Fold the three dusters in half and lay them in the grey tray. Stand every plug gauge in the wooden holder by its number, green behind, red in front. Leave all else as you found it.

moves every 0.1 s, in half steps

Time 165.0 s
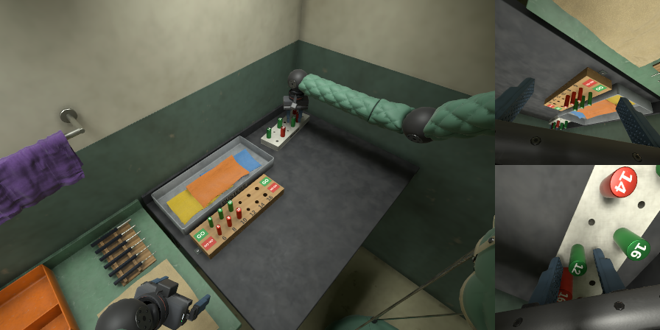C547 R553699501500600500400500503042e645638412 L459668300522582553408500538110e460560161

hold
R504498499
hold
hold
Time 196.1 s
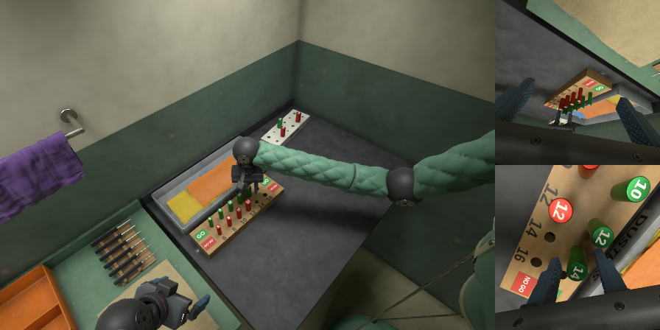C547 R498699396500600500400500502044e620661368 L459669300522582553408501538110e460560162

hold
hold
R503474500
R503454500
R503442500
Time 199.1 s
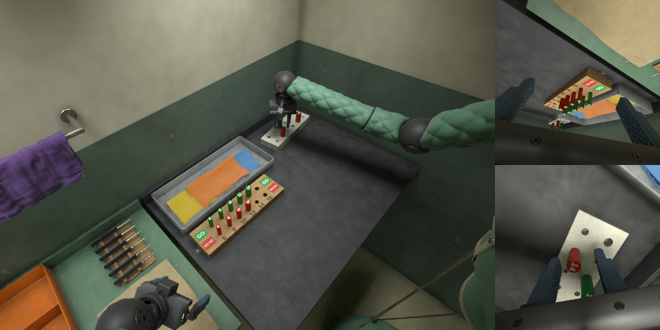C547 R537687479500600499400500502044e641643406 L459668300522582553408500538110e460560161

R516518528
R509524511
R505532503
R503542500
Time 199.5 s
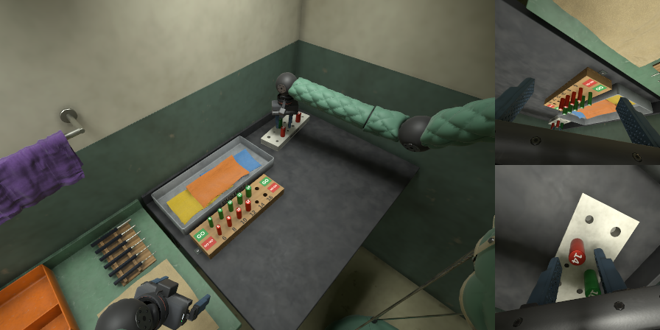C547 R539693483500600500400500502044e641642407 L459668300522582553408500538110e460560161

R502546499
R502530499
hold
R503498500
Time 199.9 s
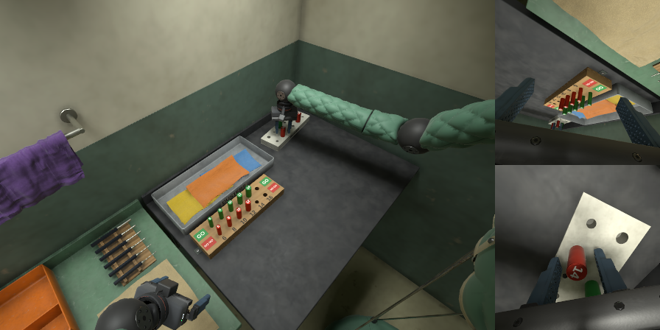C547 R539699483500600500400500502044e640643405 L459668300522582553408501538110e460560161

hold
R504498499500500500494
hold
hold
R503496500500500500494
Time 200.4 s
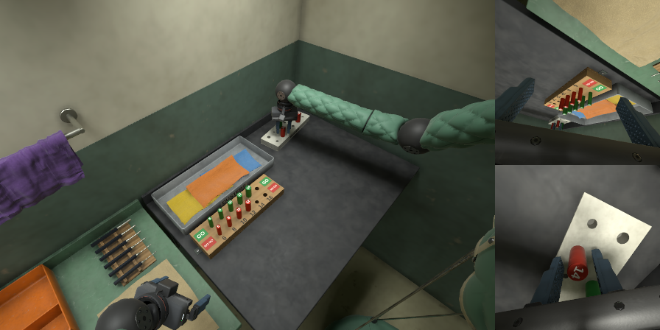C547 R539700483500600500400500502032e640643405 L459668300522582553408500538110e460560161

hold
R502498499501500502494
R502498499
R503498500500500500494
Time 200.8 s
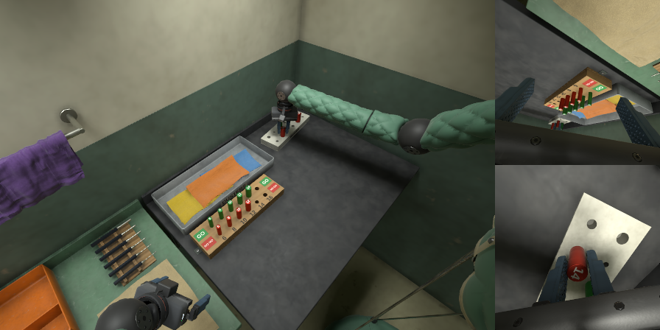C547 R539700483500600500400500502022e640644405 L459668300522582553408500538110e460560161

hold
R503496500500500500494
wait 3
R502498499
hold
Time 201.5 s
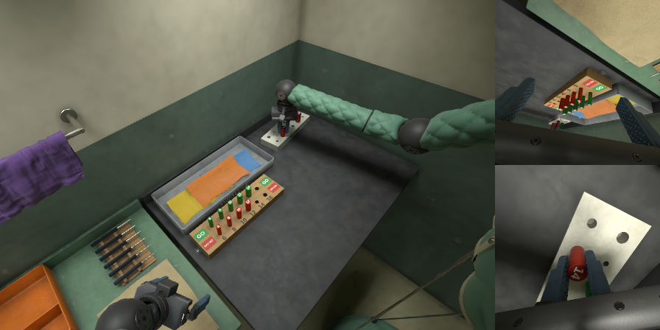C547 R539699483500600500400500502022e640643405 L459668300522582553408500538110e460560161

hold
hold
R503486500
R503474500
R503462500
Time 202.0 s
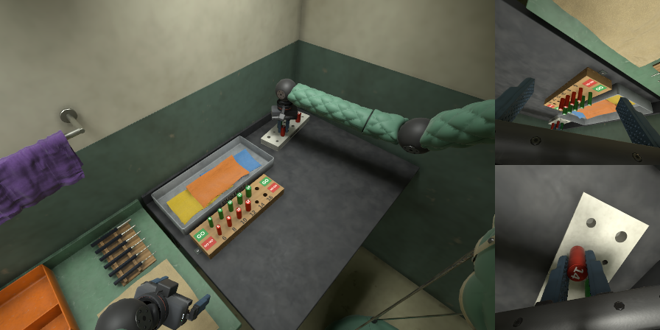C547 R539697483500600500400500502022e640643405 L459668300522582553408501538110e460560161

R503454500
R504438499
R502426496
R503426485
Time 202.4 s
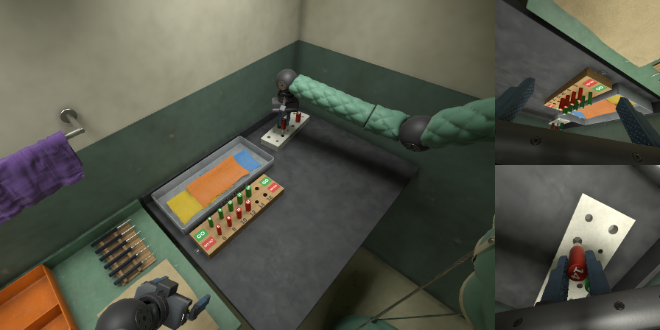C547 R539686483500600500400500502022e641642407 L459668300522582553408500538110e460560161

R501434467e498494507
R496454440
R486468417
R473488404
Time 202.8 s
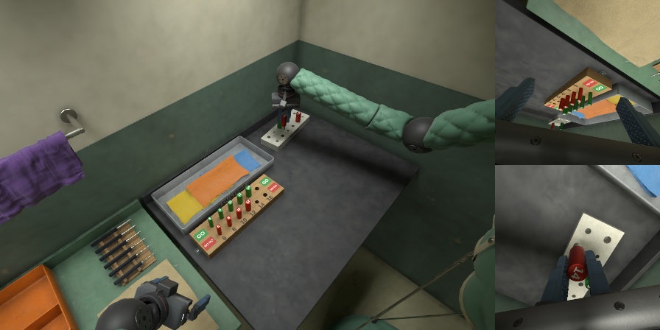C547 R538676474500600500400500502022e643644405 L459668300522582553408501538110e460560161

R461496409
R450506408
R446506407
R449508404498500501500
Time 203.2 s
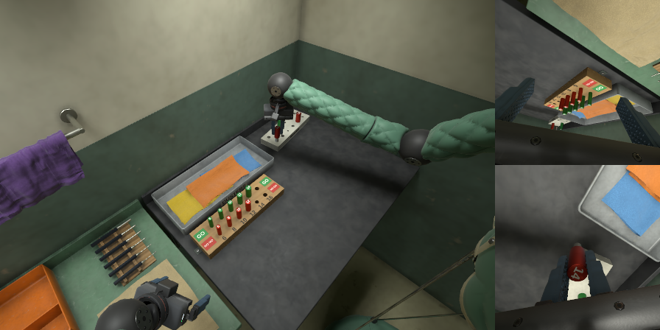C547 R527677452500600500400500502022e638650397 L459669300522582553408501538110e460560161

R456508406
R463508399e470518460
R472506397e476518460
R478510392e481524453
